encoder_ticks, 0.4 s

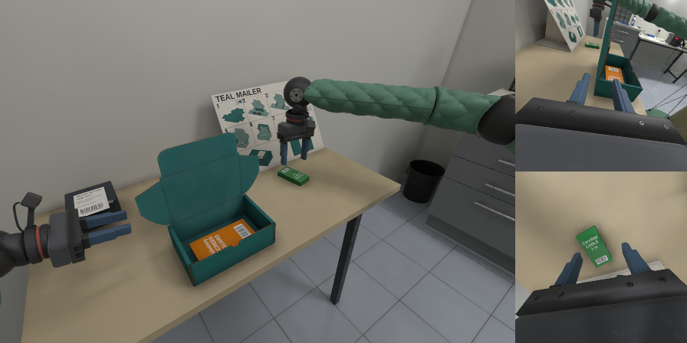R joints 98 30 -93 72 102 -93 42, 946 -157 91, -8 7 -99, 0 100 7, 72. L joints 58 52 -42 79 141 -76 109, 879 359 127, 4 -98 -17, -100 -4 0, 40. Torso joints 466. Base. Camera 385 313 504, 73 -43 -54, -52 -85 -2
3160,2387,989,2863,3206,992,2527,72,2707,2640,1569,2941,3655,1179,3285,40,466,0,0,2048

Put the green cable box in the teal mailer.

3140,2386,980,2865,3130,1020,2342,72,2707,2640,1568,2941,3655,1179,3285,40,467,0,0,2048
